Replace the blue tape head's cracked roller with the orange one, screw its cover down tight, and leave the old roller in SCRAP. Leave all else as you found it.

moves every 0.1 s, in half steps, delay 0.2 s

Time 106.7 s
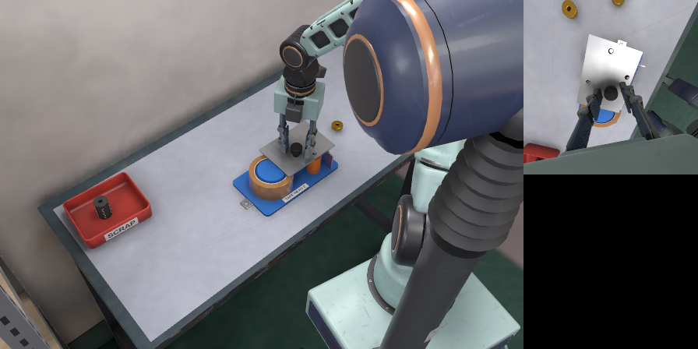C551 R519732453500600500595500470041e568602411

R505450540499494498503
R506468573500492500500e517524530
R506490599500490500500e515546555
R508502610500488500500
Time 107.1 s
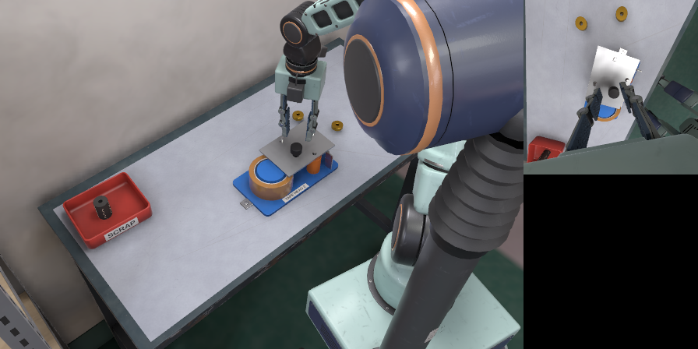C551 R519723458500600500596500472042e570600408

R507506609500488500500
R508514607500488500500
R507530600500488500500
R505558579503486500500
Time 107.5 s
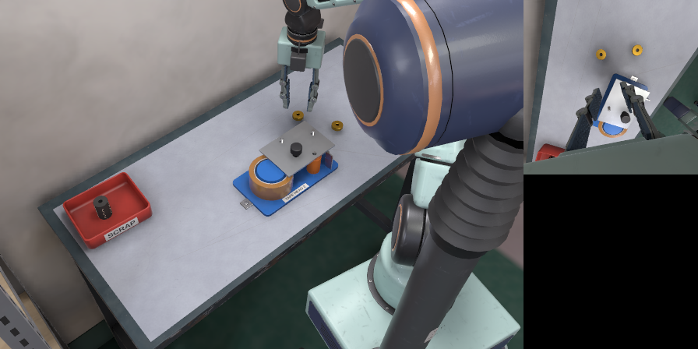C551 R521722484500600499598500481044e572611421

R503578554503486500500
R500572528503490500500
R499552511503494500500
R500530500
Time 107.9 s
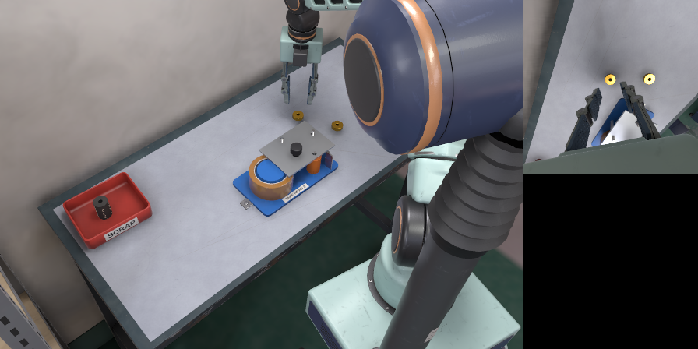C551 R522735499500600498600500491044e570628433

R499514498
R499504498
hold
hold
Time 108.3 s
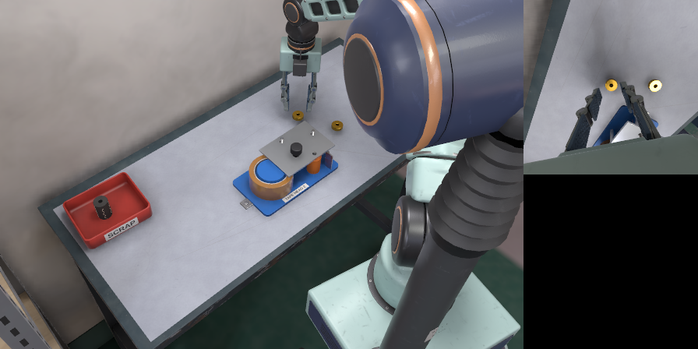C551 R522741499500600499600500492044e569632435

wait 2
R503518503
R505534503
R504540502
R503536500
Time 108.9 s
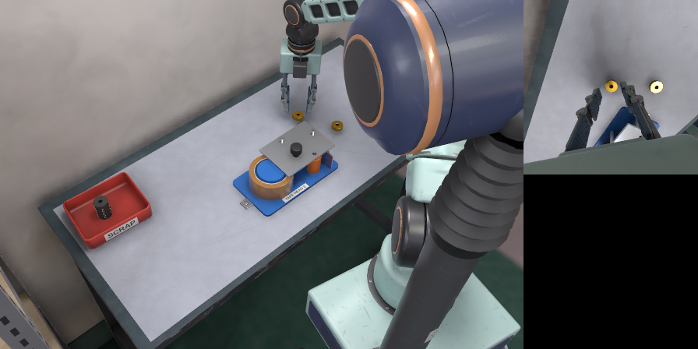C551 R522744499500600500600500492044e569632436

R500522500
hold
hold
R500500500500500500475
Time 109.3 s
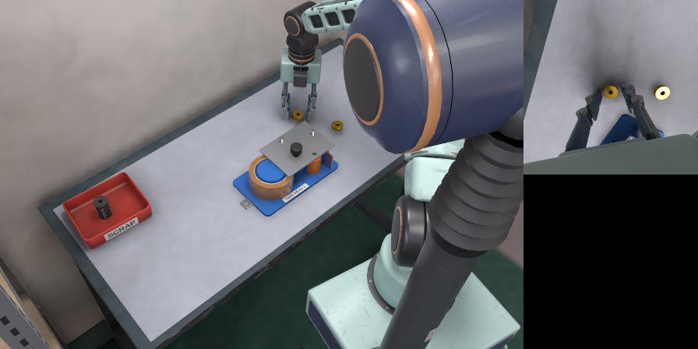C551 R522750500500600500600500492044e569636438

hold
hold
hold
hold
hold
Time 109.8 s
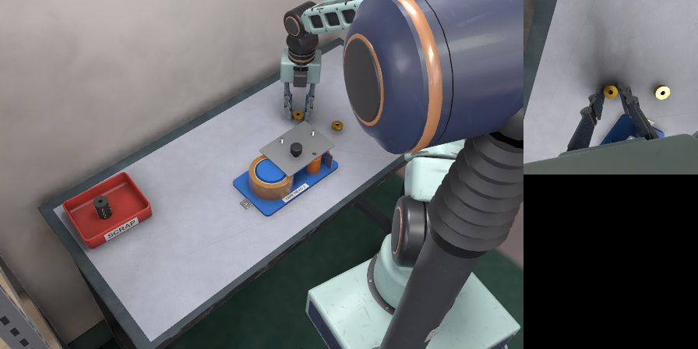C551 R522750500500600500600500492027e569636438

hold
R500500500500500500490
hold
hold
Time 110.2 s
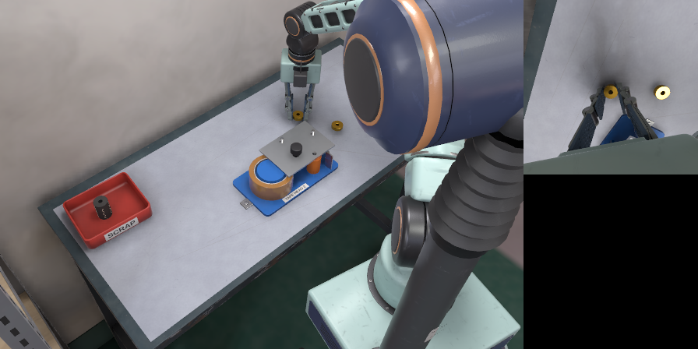C551 R522750500500600500600500492027e569636438

hold
hold
R500482500
R500462500
R502442499500496500500
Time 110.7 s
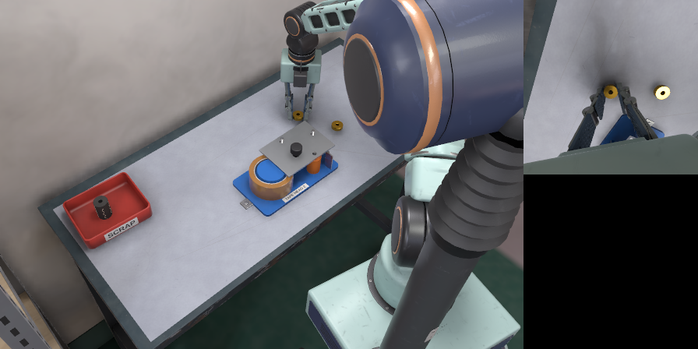C551 R522750500500600500600500492027e569636438

R500432497500488500500
R496418485500474500500
R487414469499458498500
R481428443499450498500e519452466
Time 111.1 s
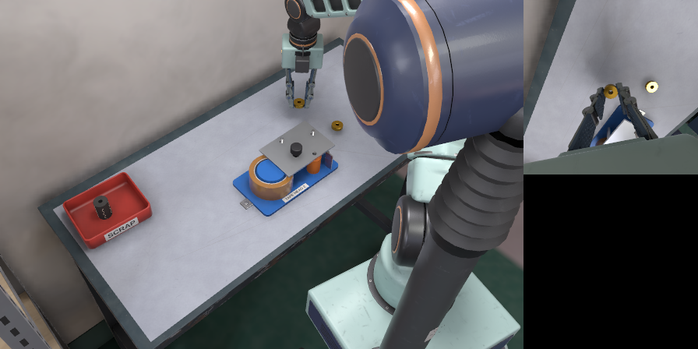C551 R522736499500600500600500499027e570630435

R474452421499450498500
R471474408499452498500
R467492403497456500500
R468504405497460500500
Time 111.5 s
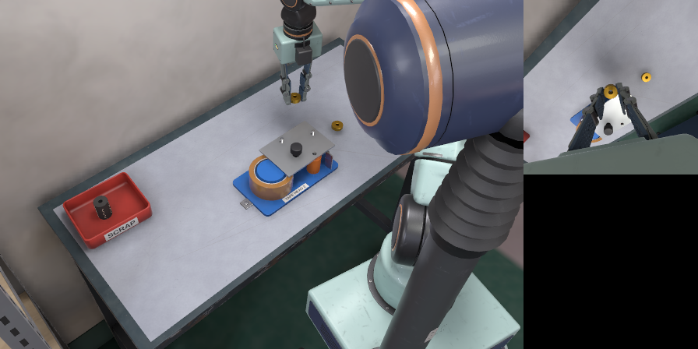C551 R518722485500600501593500536027e574619427

R472512412497460500500
R479522443498468501500
R490532475498478501500
R496524493497488500500
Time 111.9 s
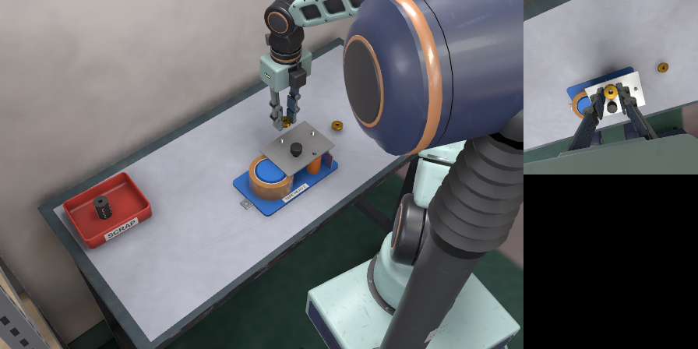C551 R511723465500600501578499563027e574611420

R499512498
R500504500
hold
hold
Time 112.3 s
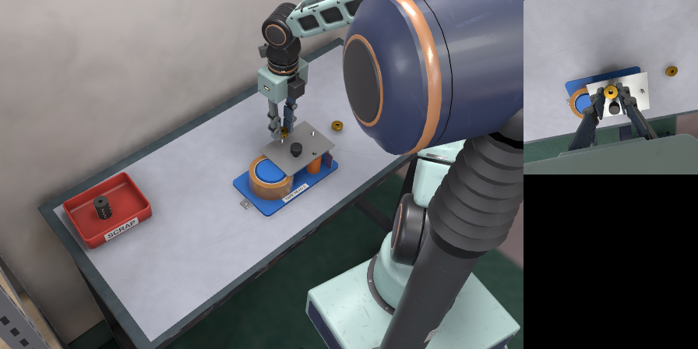C551 R510728464500600500573500568027e574612422

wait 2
R500502503500484500500
R500506503500472500500
R500512500500478500500
R499516498500488500500
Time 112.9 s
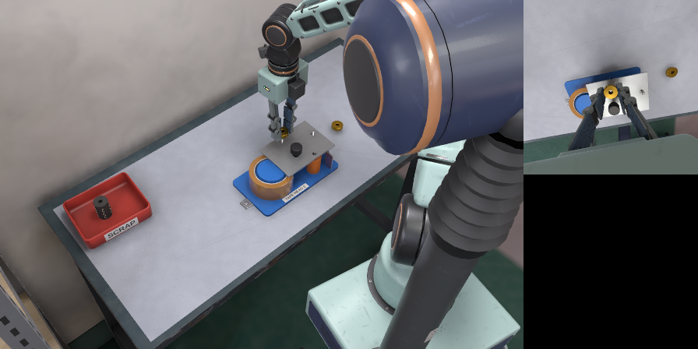C551 R511728464500600500569500572027e574613422

R499516498500494500500
R500514500500496500500
R500508500
R501504502500498500500
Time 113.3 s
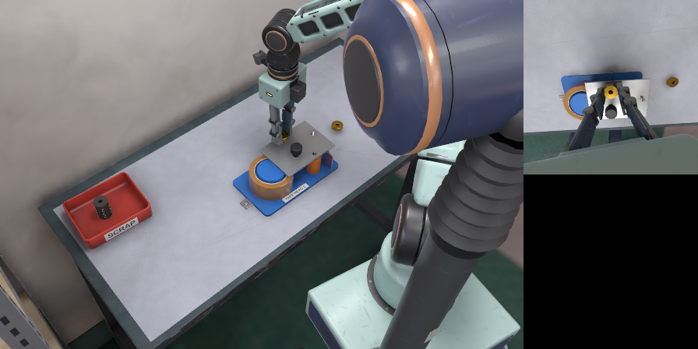C551 R510731464500600500561500579027e575615424

hold
hold
R500504500501550502500
R500504500501600502500
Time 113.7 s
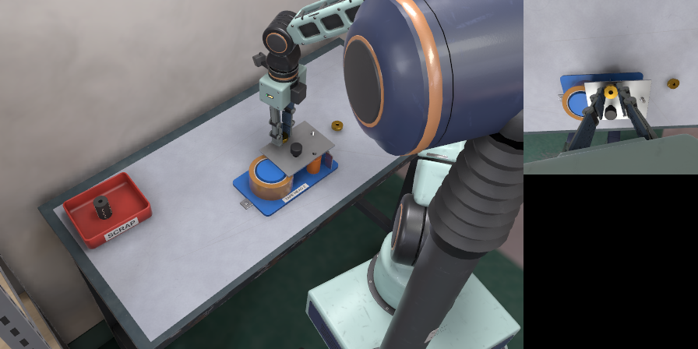C551 R510732463500600500559500580027e575616424

R498504501501620502500
R500504500501620502500
R498504501501620502500e469480484
R498504501501620502500
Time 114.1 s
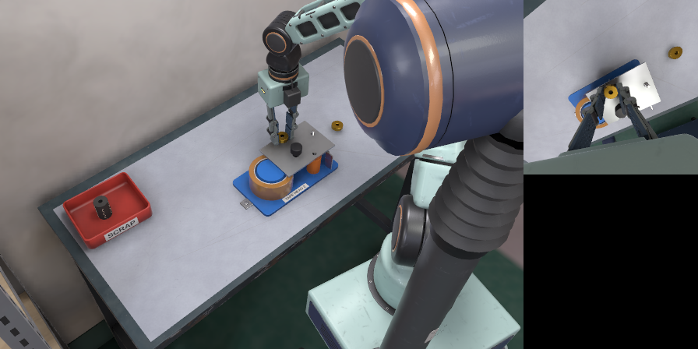C551 R511732463500600500594500534027e570612421

R498504501501618502500
R498504501503620500500
R498504501503622500500
R498504501504620502500
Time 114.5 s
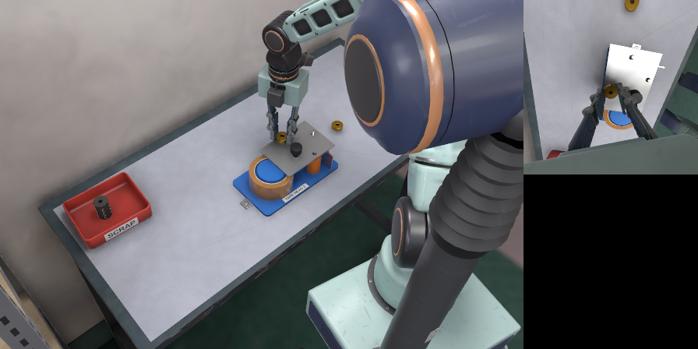C551 R511732463500600499586499449027e563607418

R498504501504618502500
R498502501503620500500
R498502501501618502500
R498502501501618502500
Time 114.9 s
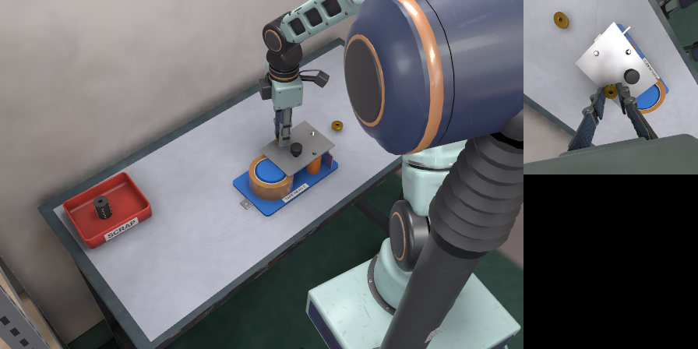C551 R511732463500600499524499403027e555604413

R498502501503620500500
R498502501503620500500
R498502501501620502500
R498502501501620502500
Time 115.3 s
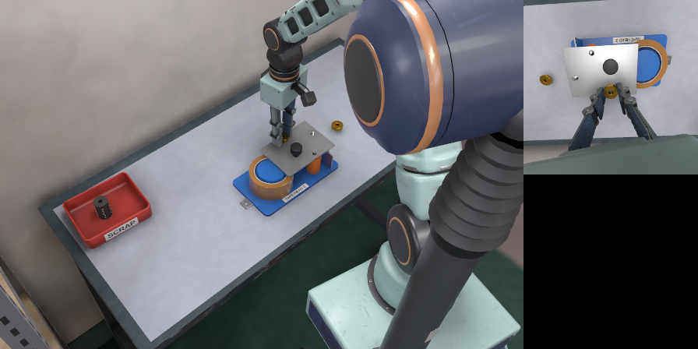C551 R511732463500600499440499420027e548602410

R498502501501618502500
R498502501501616502500
R498502501501618502500
R498502501501620502500
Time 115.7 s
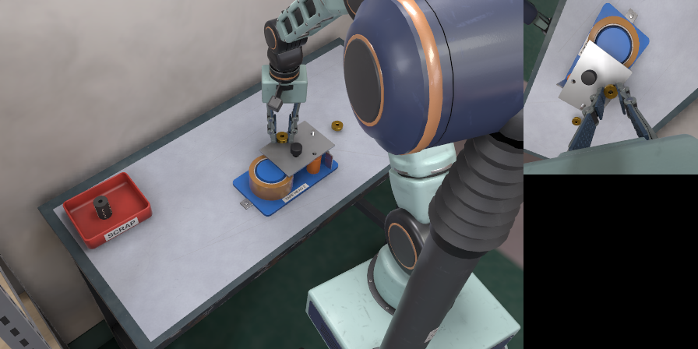C551 R511733463500600499400500509027e540602406

R498502501501616502500
R498502501501618502500
R498502501501618502500
R498502501501614502500e474504488
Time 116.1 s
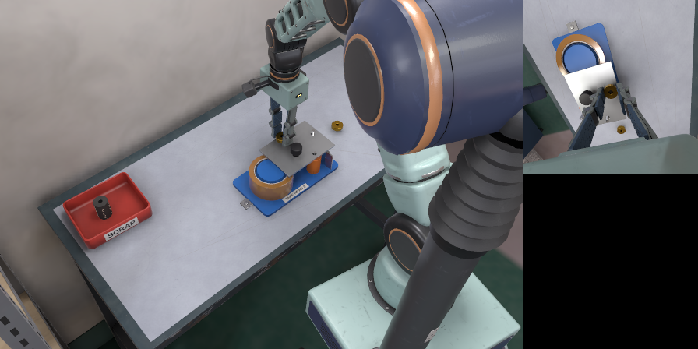C551 R511733463500600499445501583027e533602403

R498502501500604500500
R498502501500588500500
R498502501501566502500
R498502501500546500510
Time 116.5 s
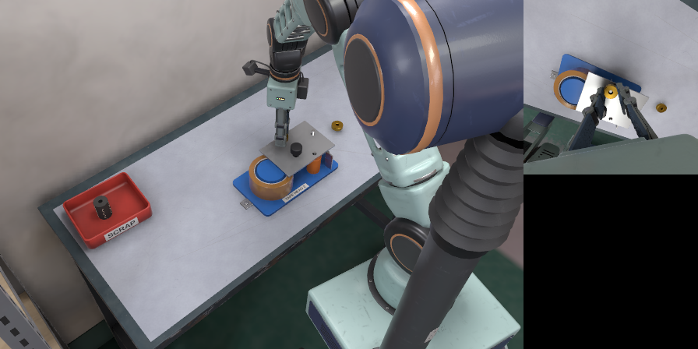C551 R511733464500600499526501597027e527603400

R498502501500526500500
hold
R502500499
R502500499500490500500
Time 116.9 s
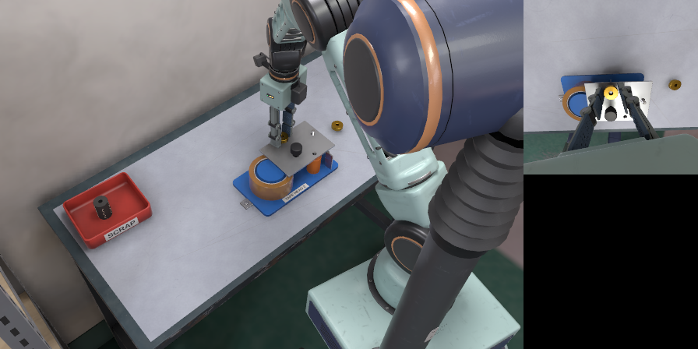C551 R511733464500600500560500580037e523604398

R500500500500450500500
R500500500500406500500
R500500500500386500500
R500500500502380499500
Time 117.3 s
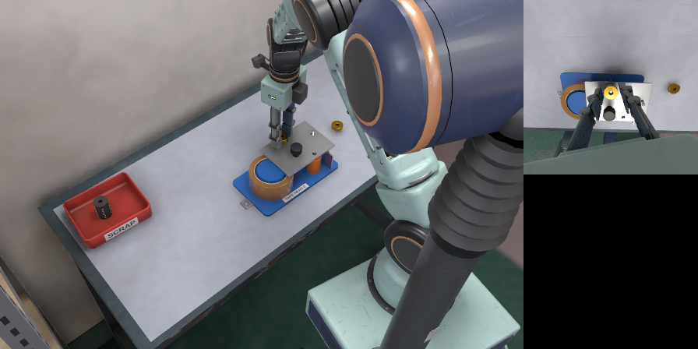C551 R511733464500600500546500589037e525604399

R500500500502384499500
R500498500500382500500
R501500502500382500500
R500500500500380500500
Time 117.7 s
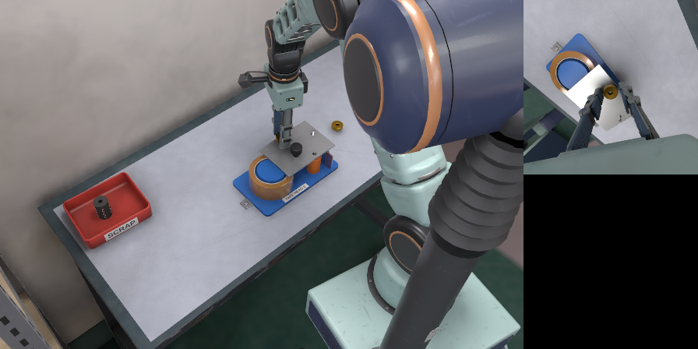C551 R511733464501600500460500592037e532602402

R502500499499380498500
R500500500499382498500e538500518
R500500500500382500500
R500500500500384500500
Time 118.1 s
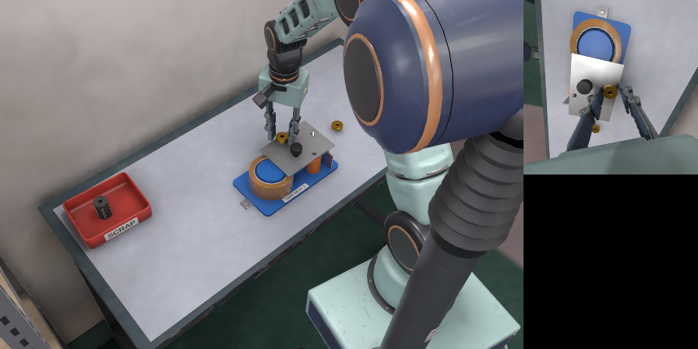C551 R511733464500600500404500526037e539602405

R500500500499384498500
R500500500499384498500
R500500500500384500500
R502500499500382500500
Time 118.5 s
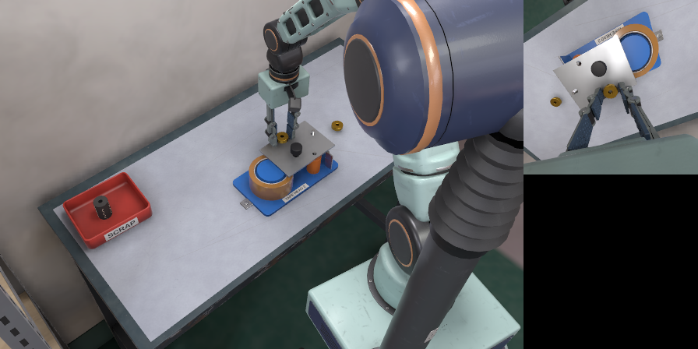C551 R511733463500600500413500450037e546602409

R500500500499382498500
R500500500499382498500
R500500500500384500500
R500500500500384500500e539514519
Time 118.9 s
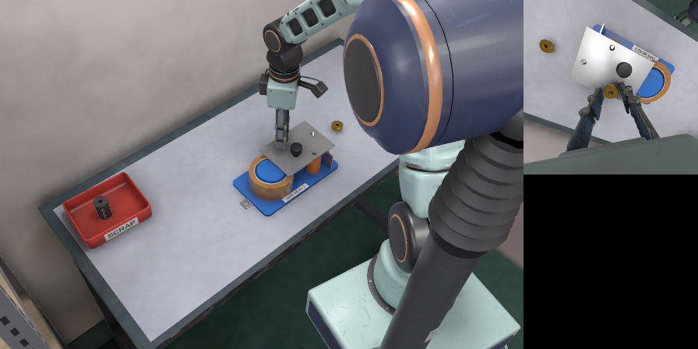C551 R511732463500600500496500400037e553604412

R500500500499384498500
R501500502499382498500
R500500500499384498500
R500500500500384500500
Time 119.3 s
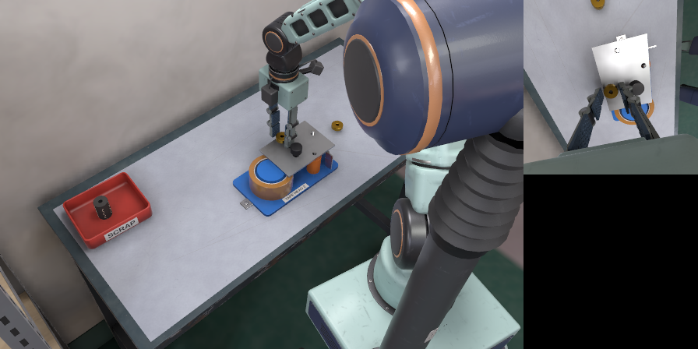C551 R511732463500600500568500427037e561607417

R500500500500384500500
R502500499499382498500
R500502500499382498500
R500500500499388498500e539532522
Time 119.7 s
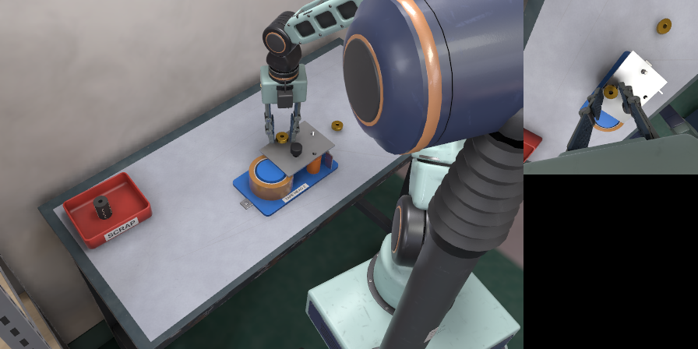C551 R511732464500600500598500518037e569610420

R500500500499434498500
R500500500498476501500
hold
hold
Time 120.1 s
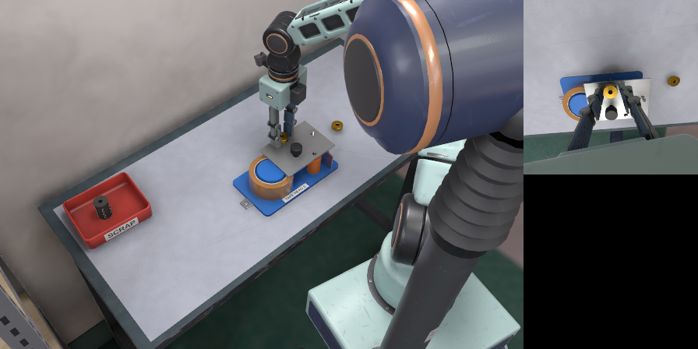C551 R511732463500600500563500578037e575616425

hold
hold
R500500500500502500483
hold
hold
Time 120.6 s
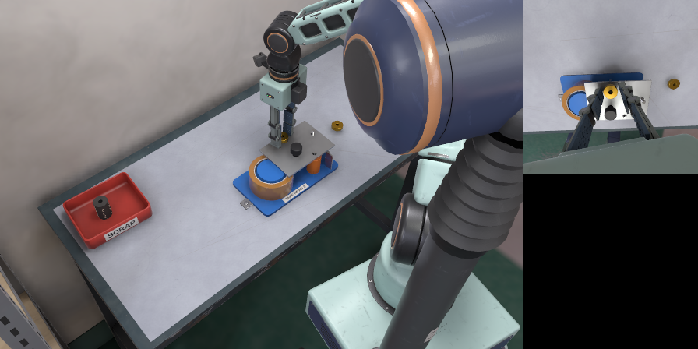C551 R511732463500600500559500581037e576616425

hold
hold
hold
R501500502502526499490
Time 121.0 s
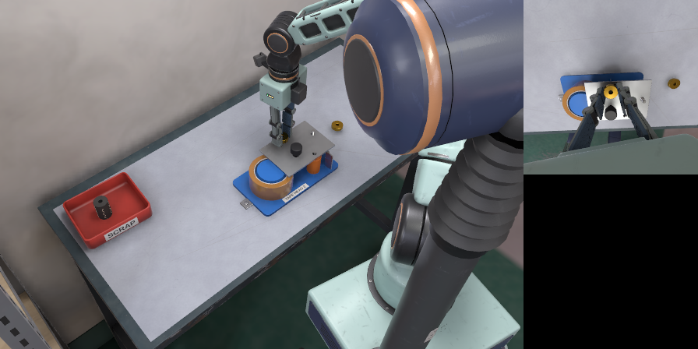C551 R510732463500600500560500580027e576616425

R501500502502574499500
R501500502501606502500
R500500500503618500500
R500500500502618499500
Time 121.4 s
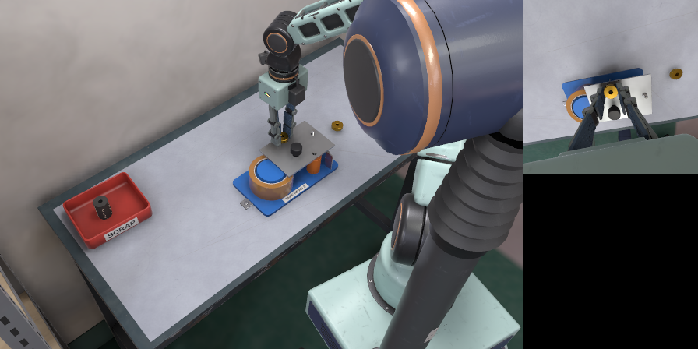C551 R510732463500600500571500570027e574615423

R500500500502618499500
R500500500503616500500
R500500500503620500500
R500500500501620502500
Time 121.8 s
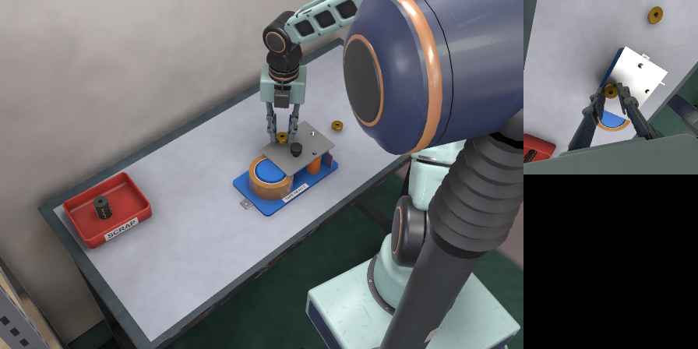C551 R511732463500600500598500479027e566609419

R500500500501618502500
R500500500501614502500
R500500500501616502500
R500500500503618500500
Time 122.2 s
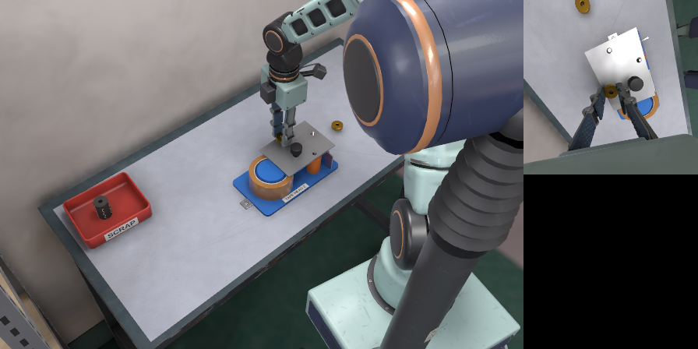C551 R511732463500600499544500410027e558605415

R500500500503616500500
R500500500501616502500
R500500500501618502500
R500500500502618499500
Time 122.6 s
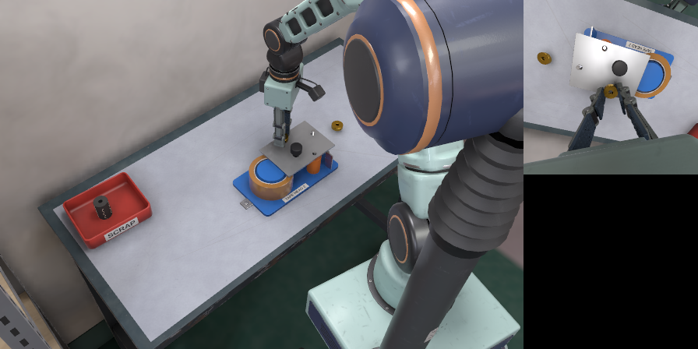C551 R511733463500600499458499409027e550603411

R500500500500618500500
R500500500501618502500
R500500500500618500500
R500500500500620500500
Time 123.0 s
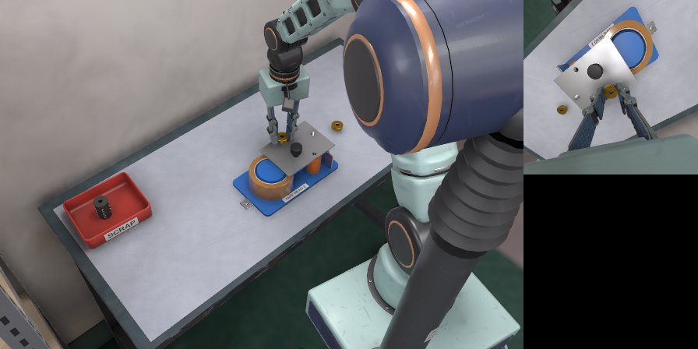C551 R511733463500600500403500476027e543602407

R500500500501616502500
R500500500501616502500
R500500500501616502500
R500500500501618502500
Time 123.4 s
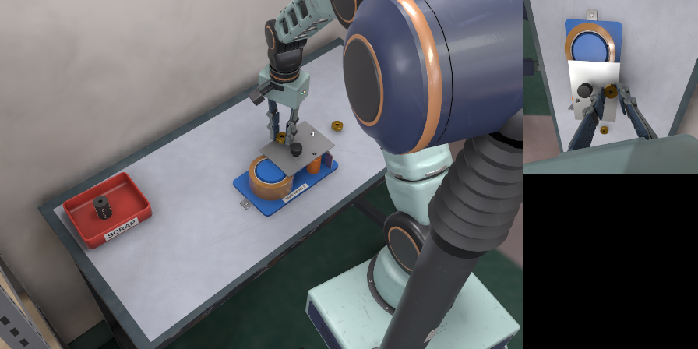C551 R511733463500600500421500561027e536602404

R500500500501616502500e474504488
R500500500501610502500
R500500500501594502500
R500500500500576500500
